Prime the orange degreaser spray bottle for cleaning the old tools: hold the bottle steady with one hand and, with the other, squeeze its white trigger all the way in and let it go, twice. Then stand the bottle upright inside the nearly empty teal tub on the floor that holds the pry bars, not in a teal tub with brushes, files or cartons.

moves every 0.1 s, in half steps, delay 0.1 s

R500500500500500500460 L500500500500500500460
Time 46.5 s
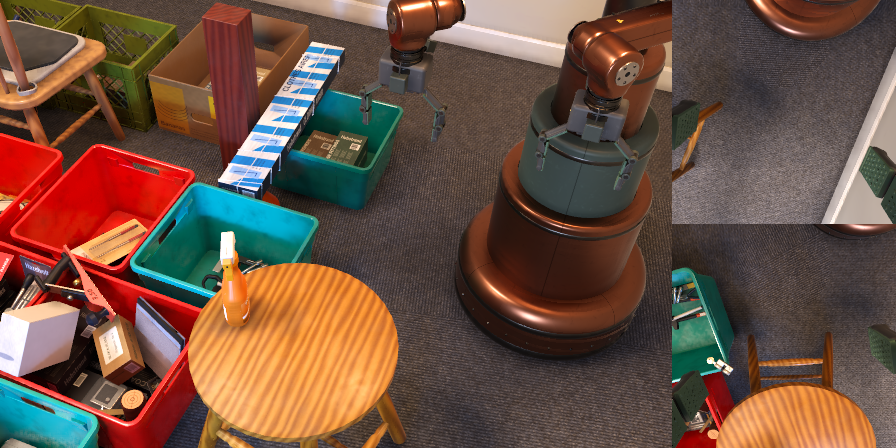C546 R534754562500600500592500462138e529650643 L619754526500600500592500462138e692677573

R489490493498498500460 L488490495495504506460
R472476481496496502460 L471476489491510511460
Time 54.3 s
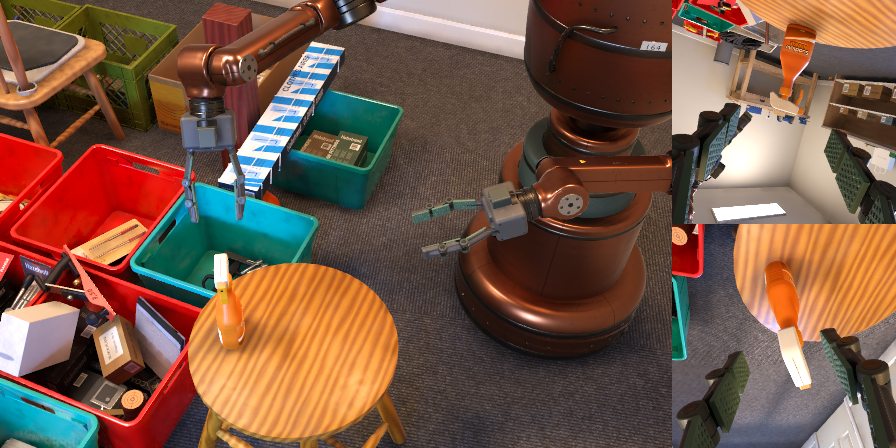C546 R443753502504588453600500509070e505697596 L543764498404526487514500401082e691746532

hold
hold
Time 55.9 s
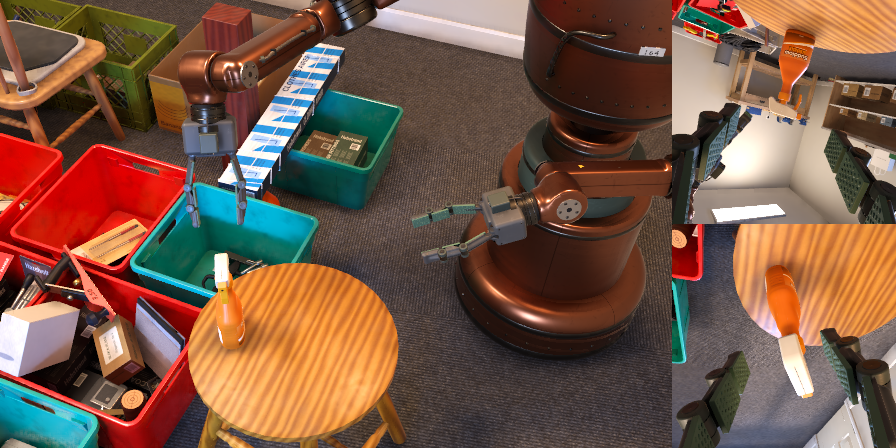C546 R444758502504588454600500509070e505701596 L543769498404526487514501401082e691749532

R500558502e498566502 L500558500e498560502
R500544500e495562506 L500544500e500558500
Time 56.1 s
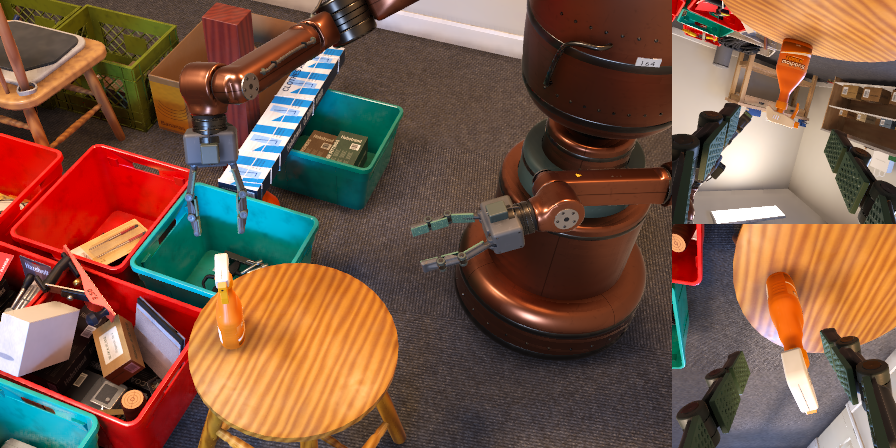C546 R443764502504589454600500509070e505707596 L543775497404526487514500401082e691754532

R500526500498500500500e493552507 L500526500e500552496
R500506500 Le500532496
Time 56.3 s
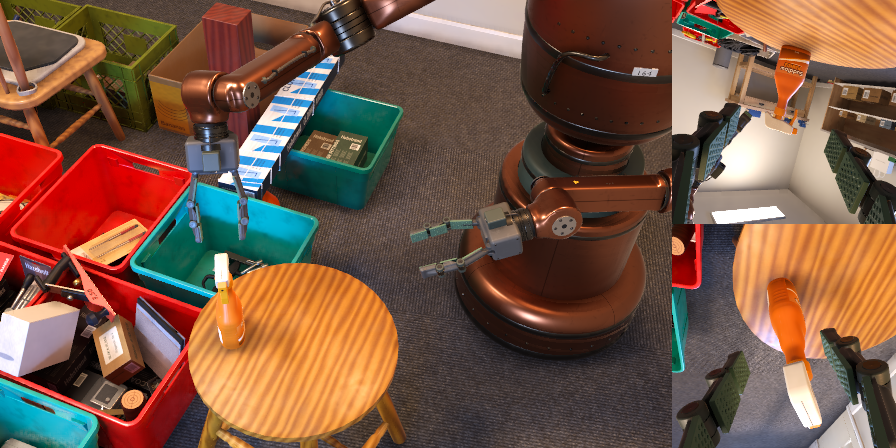C546 R443768502504589454600500509070e504713596 L543779498404526487514500401082e691759532

L500498500
hold
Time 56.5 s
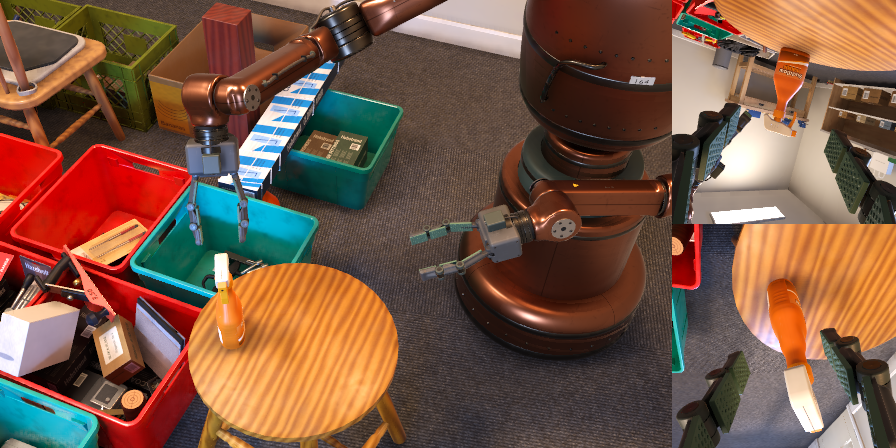C546 R443768502504588453600500509070e504717597 L543780497404526487514500401082e691763531

R502500500
hold
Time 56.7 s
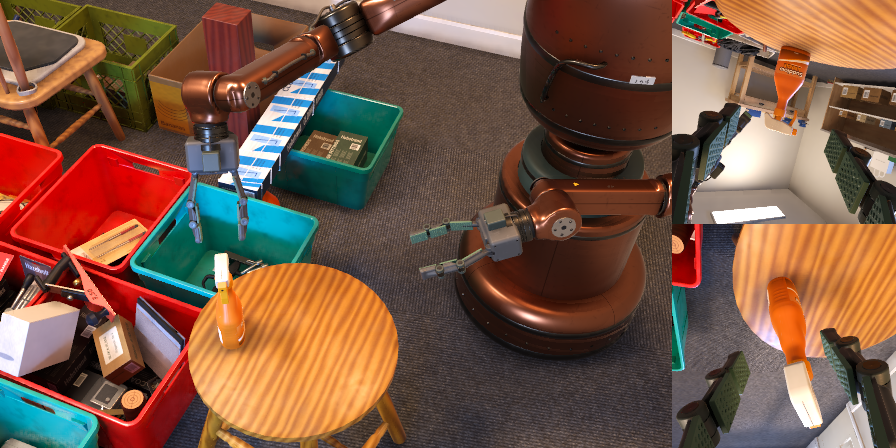C546 R443767502504588453600500509070e504716597 L543779498404526487514500401082e691763531

hold
R504498482500498500500 L496492485497500506500
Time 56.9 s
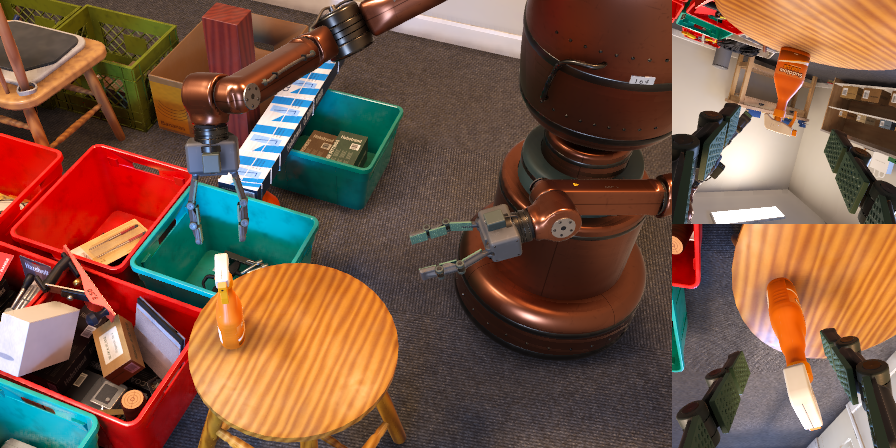C546 R443768502504588453600500509070e504716597 L543779497404526487514500401082e691763532

R506500464500496500500 L491484471497500512500
R509502439500494500500 L483474452496500520500
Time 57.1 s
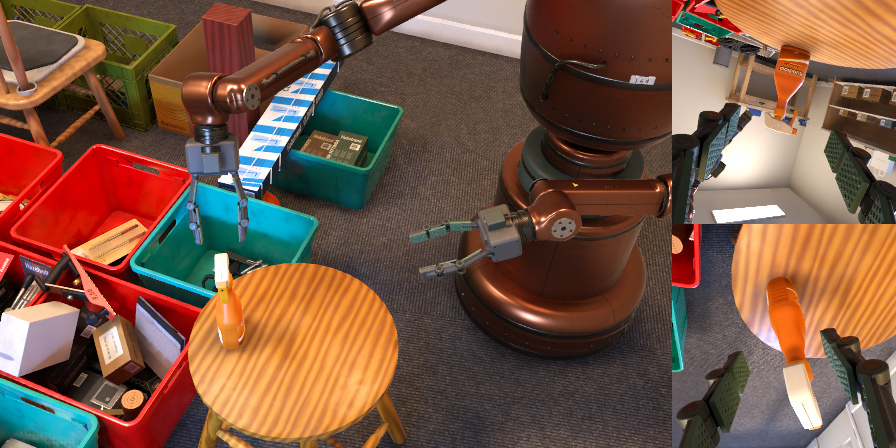C546 R444768501504588453600500509070e504716596 L542779497404525487514500401082e691763531

R512502425502494500486 L480470444497502524500
R513500419 L479466437497502526500
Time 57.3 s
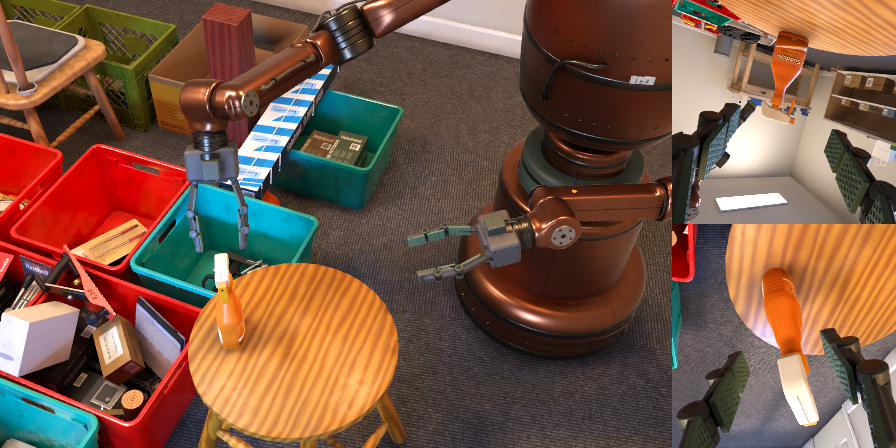C546 R444768496506588453599499511070e504715591 L541776492403519487514500401082e690762529

R513500421 L479466435497500526500
R511502435500500502500 L480470442497500524500
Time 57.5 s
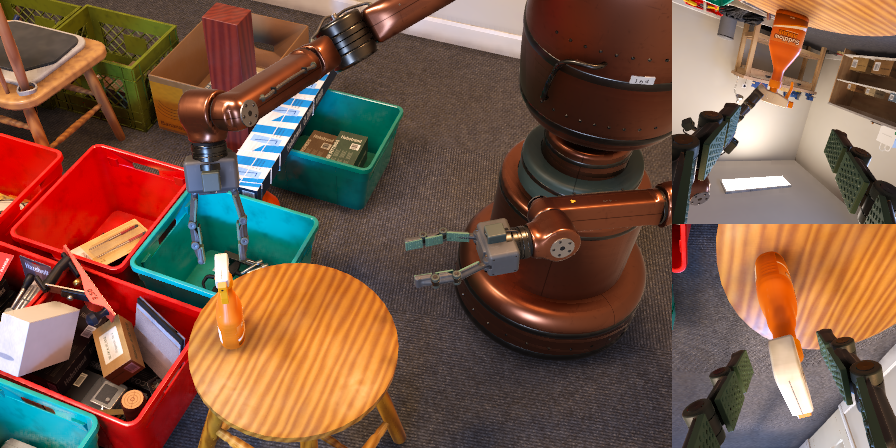C546 R445768488506588454599499512060e505713583 L539773487401511487513500401082e688760525

R507500451 L483474454496500520500
L489482473497500512500
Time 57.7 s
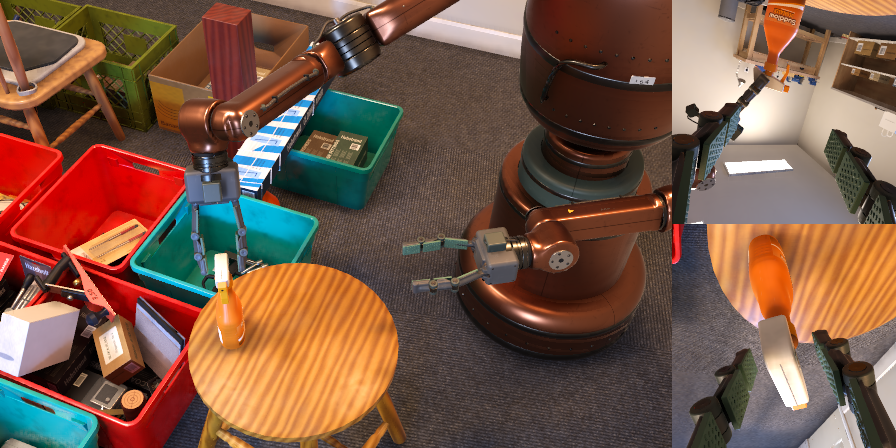C546 R446768483506588454599500513056e507711577 L537771482401504487513500401082e686758522

R501498488
hold
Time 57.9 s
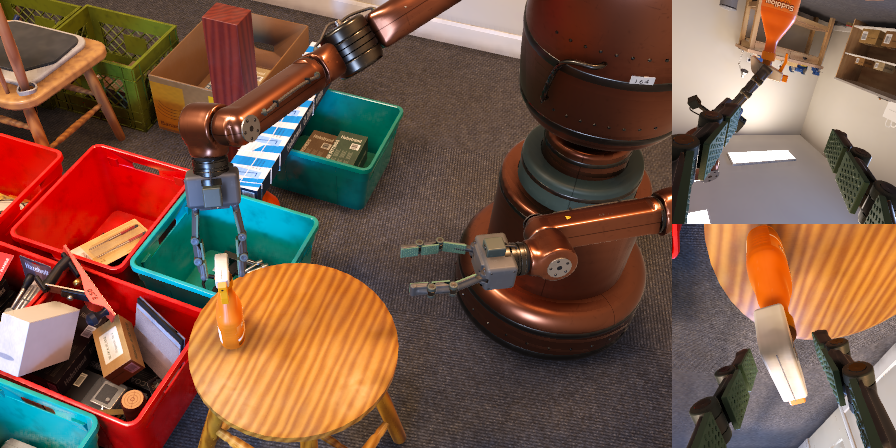C546 R447768480506588454599500512056e507710573 L536770479401500487513499401082e684757519

hold
hold
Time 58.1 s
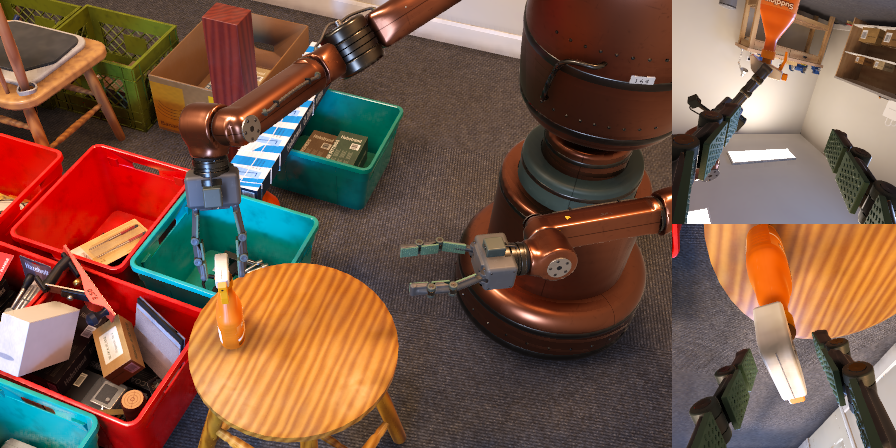C546 R447768480506588454599500512056e507710573 L536769479401500487513499401082e684757519

R500500500500500500460
R500500502500500500460
R500498500500500500460 L502500500
